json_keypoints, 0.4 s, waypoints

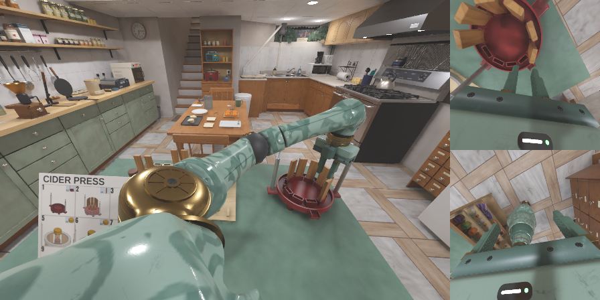R 299 -396 270, 0 1 -100, -57 -82 -1, 110. L 569 398 193, 1 0 -100, 22 -98 0, 26. Base. Head 72 31. Camera 93 85 553, 27 81 -51, 95 -31 0
{"right": {"points": [299.4, -397.6, 389.6, 335.9, -342.6, 270.1, 261.9, -449.4, 269.0]}, "left": {"points": [568.4, 398.2, 312.7, 574.1, 375.4, 192.8, 564.0, 420.4, 192.6]}, "base": [0.0, 0.0, 0.000], "head": [1.251, 0.540]}

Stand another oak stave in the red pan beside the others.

{"right": {"points": [298.5, -396.7, 390.1, 335.1, -341.8, 270.6, 261.1, -448.6, 269.5]}, "left": {"points": [427.5, 452.8, 310.6, 429.2, 423.9, 190.8, 424.8, 479.9, 190.4]}}
